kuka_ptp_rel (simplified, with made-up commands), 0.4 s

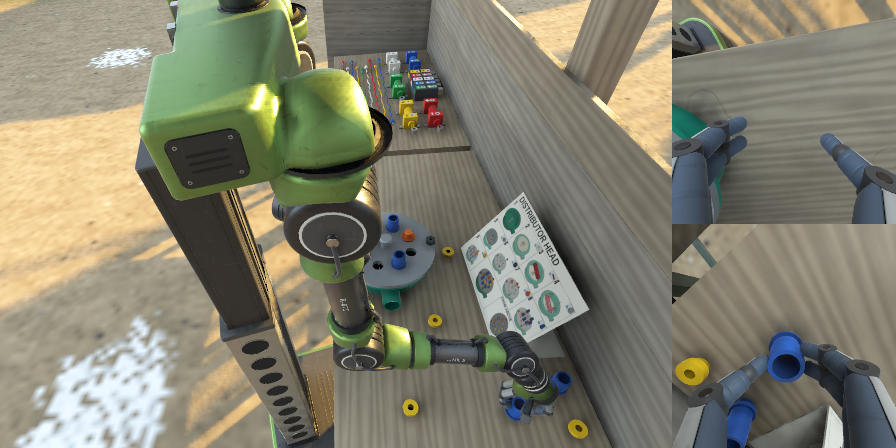R joints 16 -2 84 -25 -47 -140, 476 -367 880, 1 -1 -100, -72 70 -1, 34, tips 0 -25 146, 12 26 147, -12 27 147. L joints 43 -11 102 -14 -53 -158, 338 492 934, 0 0 -100, 49 87 0, 80, tips 0 49 145, 12 -48 146, -12 -48 146. Torso joints 827. Base. Camera 16 -561 1888, 13 68 -72, 96 -26 -7

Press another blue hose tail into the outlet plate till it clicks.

R: PTP_REL {A1 0.00, A2 -0.08, A3 0.05, A4 -0.01, A5 0.03, A6 0.01}
R: GRIP(14.4)
R: SET_thumb({thumb_x 0.0, thumb_y 34.7, thumb_z -18.9})
R: SET_index({index_x 0.0, index_y -27.2, index_z -11.0})
R: SET_middle({middle_x 0.0, middle_y -27.4, middle_z -11.9})
L: GRIP(79.9)
